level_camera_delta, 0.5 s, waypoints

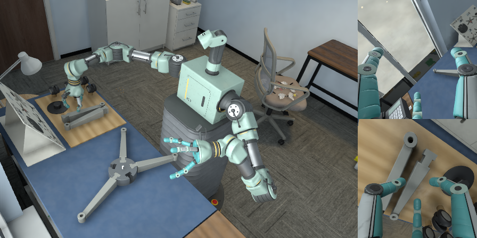R -449 1079 1246, -7 100 -7, -64 1 77, 56, tips 0 -36 147, 32 18 147, -31 18 147. L 72 805 703, -97 8 -22, -22 4 98, 142, tips 0 82 147, 71 -41 147, -71 -41 147. Base. Camera 1172, 8 66 75, 99 -12 0

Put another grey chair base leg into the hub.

R499547502500500500501t500499500i500500500m500500500 L500500500500500500500m500500500 B500500500
